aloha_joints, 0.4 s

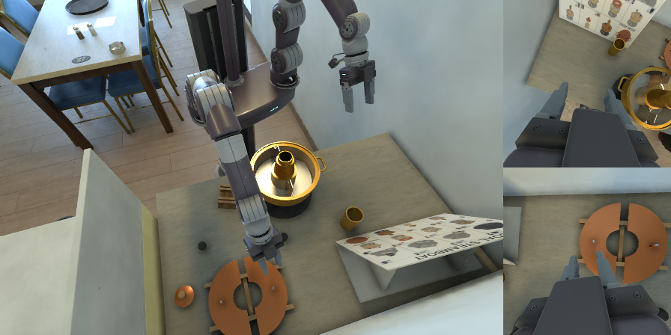R joints 10 48 8 72 7 25 -12, 660 -285 118, 46 -3 -89, -7 -100 0, 36. L joints 5 -2 -5 126 10 31 -17, 437 201 315, 50 -4 -87, -9 -100 0, 70. Torso joints 649. Base. Camera 795 -389 877, -50 26 -83, 52 85 -5
[0.087, -0.030, -0.082, 2.196, 0.171, 0.547, -0.298, 0.74, 0.178, 0.841, 0.142, 1.249, 0.122, 0.437, -0.203, 0.38, 0.649, 0.000, 0.000, 0.000]

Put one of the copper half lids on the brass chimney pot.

[0.087, -0.032, -0.082, 2.197, 0.170, 0.548, -0.297, 0.74, 0.216, 1.036, 0.089, 1.035, 0.160, 0.499, -0.284, 0.38, 0.649, 0.000, 0.000, 0.000]
